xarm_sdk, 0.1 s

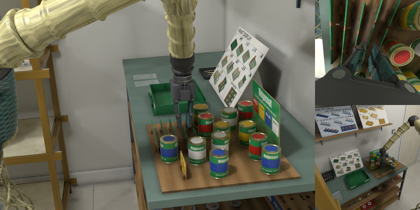R 673 -311 933, -1 0 -100, 86 -52 -1, 20. Base. Camera -255 -1405 1574, 55 74 -37, 79 -61 -5
arm.set_servo_cartesian([672.8, -311.0, 933.2, -179.7, 0.3, 59.0])
arm.set_gripper_position(152)
base.move(0.0, 0.0, 0.0)

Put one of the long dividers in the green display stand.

arm.set_servo_cartesian([670.4, -310.6, 906.8, -180.1, 0.5, 59.0])
base.move(0.1, 0.0, 0.0)
